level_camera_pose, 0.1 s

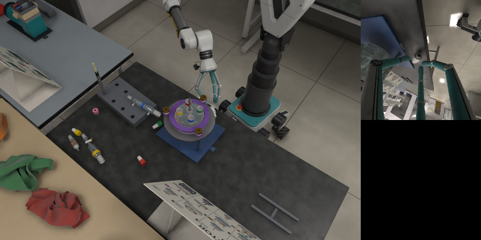R 136 1081 851, 18 74 -64, 96 0 27, 27, tips 0 -42 199, 8 5 199, -8 4 200. Base. Camera 1130, -2 82 57, 100 2 0
R534770463518574436596500527027t500500500i500500500m500500500 B500500500

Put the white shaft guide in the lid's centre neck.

R534774460518574436596500526027
